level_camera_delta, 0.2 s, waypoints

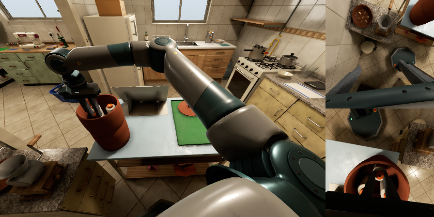R -332 394 373, 0 100 0, -100 0 -8, 25. L -573 188 -62, 0 100 0, 86 0 51, 128. Base. Head -31 43. Camera 689, 0 68 73, 100 0 0

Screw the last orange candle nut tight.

R499500499500575500475 L500500500 B500500500
